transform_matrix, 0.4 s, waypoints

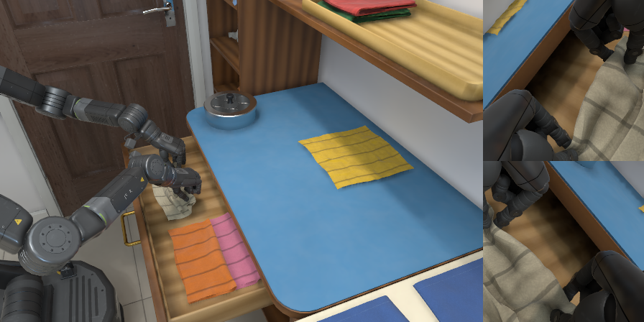R 576 -55 685, 7 3 -100, 91 42 8, 0, tips 15 38 123, 17 53 125, 7 45 63, -10 43 56, -22 42 51. L 569 85 684, 6 -3 -100, -90 42 -7, 0, tips 16 -37 125, 17 -50 125, 7 -45 63, -10 -43 56, -22 -42 51. Base. Camera 475 -921 1470, 24 76 -61, 95 -32 -3
right matrix: -0.419 0.905 0.072 0.576 0.908 0.418 0.026 -0.055 -0.007 0.077 -0.997 0.685; gripper: 0.000; thumb: 0.015 0.038 0.123; index: 0.017 0.053 0.125; middle: 0.007 0.045 0.063; ring: -0.010 0.043 0.056; little: -0.022 0.042 0.051
left matrix: -0.425 -0.903 0.065 0.569 -0.905 0.424 -0.032 0.085 0.001 -0.072 -0.997 0.684; gripper: 0.000; thumb: 0.016 -0.037 0.125; index: 0.017 -0.050 0.125; middle: 0.007 -0.045 0.063; ring: -0.010 -0.043 0.056; little: -0.022 -0.042 0.051
base: 0.000 0.000 0.000

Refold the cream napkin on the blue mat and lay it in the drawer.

right matrix: -0.419 0.905 0.072 0.571 0.908 0.419 0.026 -0.055 -0.006 0.077 -0.997 0.719; thumb: 0.016 0.044 0.122; index: 0.017 0.048 0.122; ring: -0.011 0.042 0.056
left matrix: -0.425 -0.903 0.064 0.564 -0.905 0.424 -0.031 0.085 0.001 -0.071 -0.997 0.717; thumb: 0.016 -0.047 0.121; index: 0.019 -0.041 0.122; middle: 0.007 -0.044 0.063; little: -0.021 -0.041 0.051
